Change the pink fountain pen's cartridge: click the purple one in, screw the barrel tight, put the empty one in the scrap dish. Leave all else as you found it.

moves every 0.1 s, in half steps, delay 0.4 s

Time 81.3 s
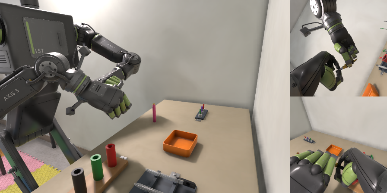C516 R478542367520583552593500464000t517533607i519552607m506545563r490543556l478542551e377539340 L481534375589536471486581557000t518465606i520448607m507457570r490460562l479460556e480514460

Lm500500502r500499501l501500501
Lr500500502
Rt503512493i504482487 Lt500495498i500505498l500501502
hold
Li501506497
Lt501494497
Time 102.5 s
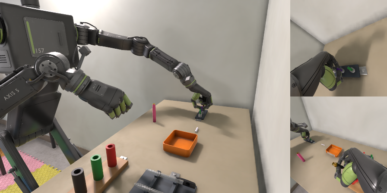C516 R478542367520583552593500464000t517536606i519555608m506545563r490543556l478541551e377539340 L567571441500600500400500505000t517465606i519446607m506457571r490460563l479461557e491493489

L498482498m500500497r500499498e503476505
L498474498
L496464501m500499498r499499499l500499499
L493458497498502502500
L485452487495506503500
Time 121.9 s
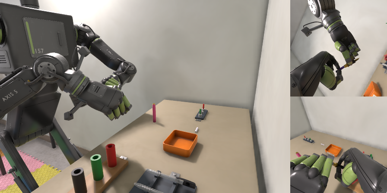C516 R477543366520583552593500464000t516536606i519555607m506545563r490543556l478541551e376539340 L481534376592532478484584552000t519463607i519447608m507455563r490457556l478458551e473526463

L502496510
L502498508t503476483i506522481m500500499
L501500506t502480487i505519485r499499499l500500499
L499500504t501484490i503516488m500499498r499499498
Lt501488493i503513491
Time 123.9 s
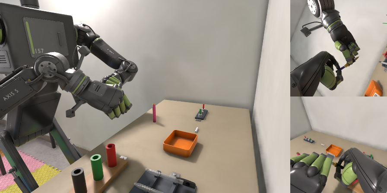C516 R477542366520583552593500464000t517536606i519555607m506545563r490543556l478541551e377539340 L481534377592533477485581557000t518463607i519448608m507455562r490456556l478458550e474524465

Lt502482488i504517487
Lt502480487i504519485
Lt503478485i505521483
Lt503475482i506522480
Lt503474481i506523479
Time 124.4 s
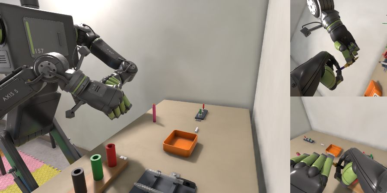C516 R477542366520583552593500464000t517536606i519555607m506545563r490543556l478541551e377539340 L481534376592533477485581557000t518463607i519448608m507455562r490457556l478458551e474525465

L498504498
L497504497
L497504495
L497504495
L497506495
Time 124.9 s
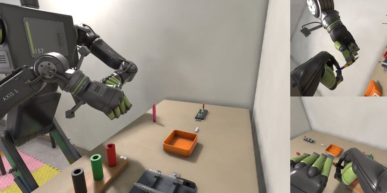C516 R477542366520583552593500464000t517536606i519555607m506545563r490543556l478541551e377539340 L481534376592533478485581557000t518463607i519447608m507455562r490457556l478458551e474525465

L497506495
L495506495
L495506495
L497506495
L496506493
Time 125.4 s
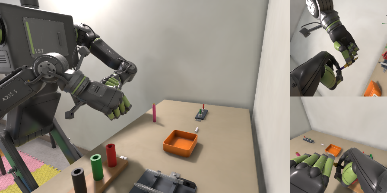C516 R477543365520583552593500463000t516536606i519555607m506545563r490543556l478541551e376539340 L481534375592533478485581557000t518463607i519447608m507455562r490457556l478458551e473525464

L494506493
L494506493
Rt505516492
L495508495
hold
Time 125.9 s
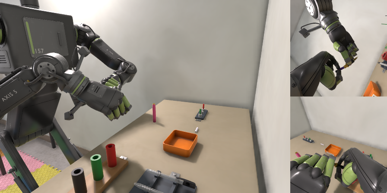C516 R477543365520583552593500463000t516536606i519555607m506545563r490543556l478541551e376539340 L481535374592533478485581557000t516462607i519447609m507455562r490457556l478458551e473525463

L495506495
hold
hold
hold
L495506495
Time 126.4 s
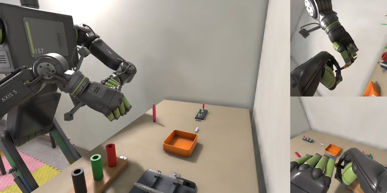C516 R477543365520583552593500463000t516536606i519555607m506545563r490543556l478541551e376539340 L481535374592533478485581557000t516462607i519447609m507455562r490457556l478458551e473525463

L494506493
hold
L494508493
hold
Rt506515493
L497506495
hold
L495506495
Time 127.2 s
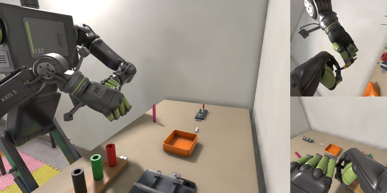C516 R477543365520583552593501463000t515536606i519555608m506545563r490543556l478541551e376539340 L481535373592533478485581556000t516462607i519447609m507455562r490457556l478458551e472526462

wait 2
L494506493
L494508493
L494508493
L494508493t507475481
L494508493
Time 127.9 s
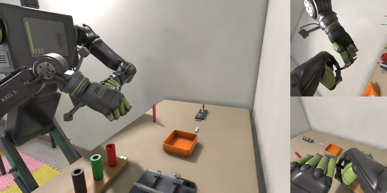C516 R477543365520583552593501463000t516536606i519555608m506545563r490543556l478541551e376539340 L481535373592533478485581556000t515462607i519447609m507455562r490457556l478458551e472526462

L494508493
hold
hold
L494506493503494514500e496496482
L496506491505488525500e493498477
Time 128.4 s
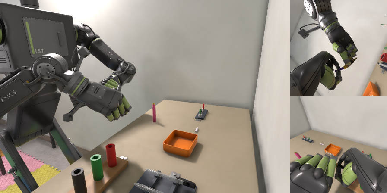C516 R477543364520583552593501463000t516536606i519555608m506545563r490543556l478541551e376539340 L481536373592533478485581556000t515462607i519447609m507455562r490457556l478458551e472526462

Rt507516493 L494506491504492520500
Rt504517490i503484490
L492508493498508488500
L492508493495514475500
L493508495491518469500
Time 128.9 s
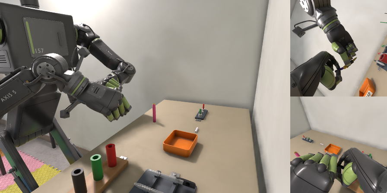C516 R477543364520583552593501463000t516536606i519555608m506545563r490543556l478541551e376539340 L481536373589543484472577557000t515462607i519447609m507455562r490457556l478458551e471526460

L495510495492518471500
L495510495496512482500
L497508495499504496500
L496506493502494512500
L496504493507488521500e492500481
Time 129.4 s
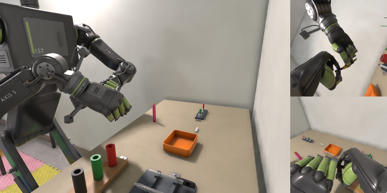C516 R477543364520583552593501463000t513537606i519556608m506545563r490543556l478541551e376539340 L480536372593524472495583555000t515462606i519447609m507455562r490457556l478458551e473525462

L494504493506492517500e496498482
hold
hold
Rt508515491i503484488
hold
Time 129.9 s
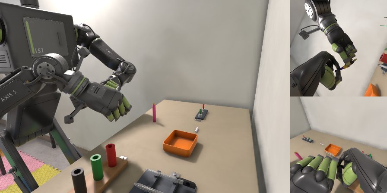C516 R477543365520583552593501463000t513537605i519556608m506545563r490543556l478541551e376539340 L481536372592532477486581557000t515462606i519447609m507455562r490457556l478458551e472525461

L494508493
hold
L494508493
L494508493500500502500
L494508491
Rt507516491i504484489
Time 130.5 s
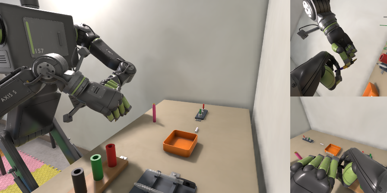C516 R477543365520583552593501463000t513537605i519556608m506545563r490543556l478541551e376539340 L481536372592533477485581557000t515462606i519447609m507455562r490457556l478458551e472525461

hold
hold
L494508491503494514500
L494508491505488523500
L492508491504490520500
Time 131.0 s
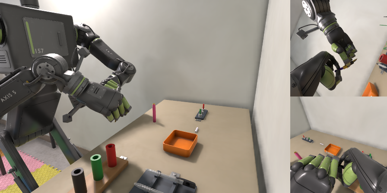C516 R477543364520583552593501463000t512537605i519556608m506545563r490543556l478541551e376539340 L481536372592533478485581557000t515462606i519447609m507455562r490457556l478458551e472525461

L494508493501498506500
L495508495498508488500
L495510495495514475500
L495512495494518471500e513486505
L495512495494518471500e513484503
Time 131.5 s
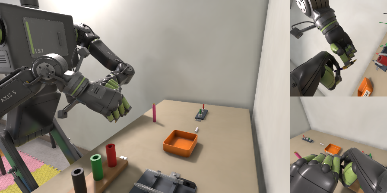C516 R477543364520583552593501463000t512537605i518556608m506545563r490543556l478541551e376539340 L480536371588544484472577557000t514462606i519447609m507455562r490457556l478458551e470527459

L495510495496512480500
L494508493499504496500t508476482i506524479
L494506493502494512500
L494506493505488523500
L494508493504492518500
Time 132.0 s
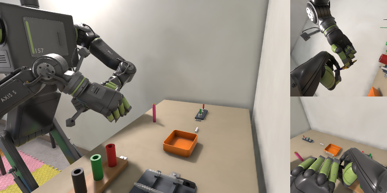C516 R477543365520583552593501463000t512537605i519556608m506545563r490543556l478541551e376539340 L480536371593522471498583555000t513461606i519447609m507455562r490457556l478458551e473525461

L494508493504498507500
hold
hold
hold
hold
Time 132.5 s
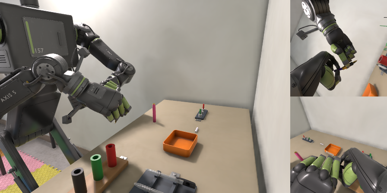C516 R477543365520583552593501463000t512537605i519556608m506545563r490543556l478541551e376539340 L480536371592532477485581556000t513461606i519447609m507455562r490457556l478458551e471526460

L494510493
hold
L492512493
hold
L494510493
L494510493
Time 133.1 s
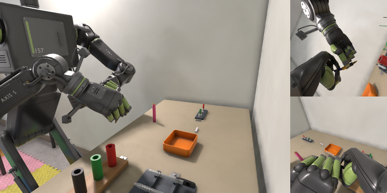C516 R477544365520583552593501463000t512537605i518556608m506545563r490543556l478541551e376539340 L480536371592533477485581556000t512461606i519447609m507455562r490457556l478458551e471526460

hold
hold
hold
L494510493
hold
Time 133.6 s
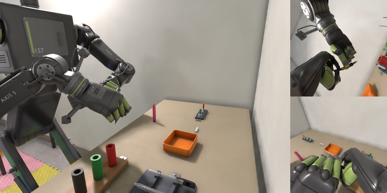C516 R477544365520583552593501463000t512537605i518556608m506545563r490543556l478541551e376539340 L480537370592533477485581556000t511461606i519447609m507455562r490457556l478458551e471526460

L492512491
hold
hold
hold
L496508499
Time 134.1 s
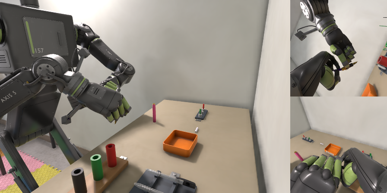C516 R477544365520583552593501463000t512537605i518556609m506545563r490543556l478541551e376539340 L480537370592533477485581556000t511461606i519447609m507455562r490457556l478458551e471526459

L497506505
L498504509
L498502511
L498500511
L501500512
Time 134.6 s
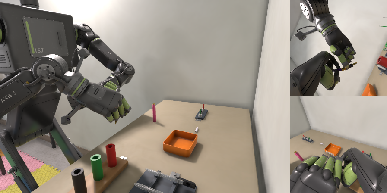C516 R477544365520583552593501463000t512537605i518556609m506545563r490543556l478541551e376539340 L480537370592533477485581556000t510461605i519447609m507455562r490457556l478458551e471526459

L500500510
L500500508
hold
hold
hold
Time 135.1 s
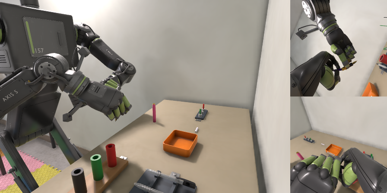C516 R477543366520583553593500464000t513537606i519556608m506545563r490543556l478541551e376539341 L481535373591533477485581557000t511461606i519447609m507455562r490457556l478458551e472526462

L496506501
L496506499e505492493
hold
hold
hold
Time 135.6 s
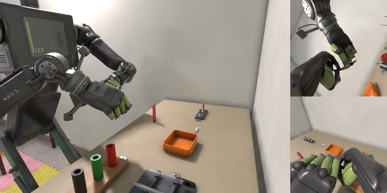C516 R477542367520583553593500464000t514537606i519556608m506545563r490543556l478541551e376539341 L481535373592533477485581557000t511461606i519447609m507455562r490457556l478458551e472526462

L499504504t507482488i504519485
Rt505516490 L501504504500500500500t502493497i501507496
L501502504t500501500i500499500
L501502504t500503500i500497500
Lt500506500i500495500
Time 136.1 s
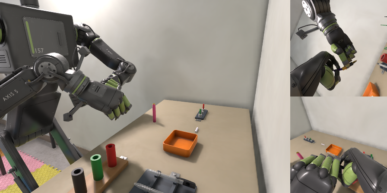C516 R477543366520583552593500464000t514537606i519556608m506545563r490543556l478541551e376539341 L481535373592533477485581557000t511461606i519447609m507455562r490457556l478458551e473525462

Lt502518500i498482499m500501505r500502504l500502503
L501500504t504513500i498485498m500502507r500501503l500501504
L501500506t505507500i499491498m500502508r500502507l501502506
L502498510m499500506r500500504l501501503
L501496514m499499505r500500504l500500502
